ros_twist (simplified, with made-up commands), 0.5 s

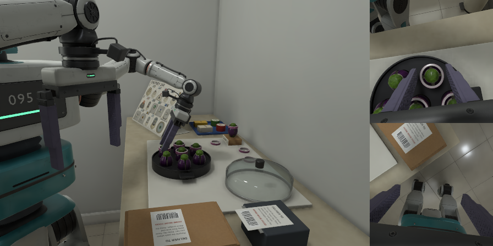R 302 41 257, 0 0 -100, 0 -100 0, 128. L 157 497 86, -33 -27 -90, -64 76 0, 59. Base. Camera 707 -259 455, -49 82 -28, 85 52 2

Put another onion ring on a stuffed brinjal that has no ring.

right_twist: {linear: {x: 0.000, y: 0.000, z: 0.000}, angular: {x: 0.00, y: 0.00, z: 0.00}}
right_gripper: {position: 0.128}
left_twist: {linear: {x: 0.018, y: 0.011, z: 0.055}, angular: {x: 0.03, y: -0.01, z: 0.07}}
left_gripper: {position: 0.059}
cmd_vel: {linear: {x: 0.000, y: 0.000}, angular: {z: 0.000}}
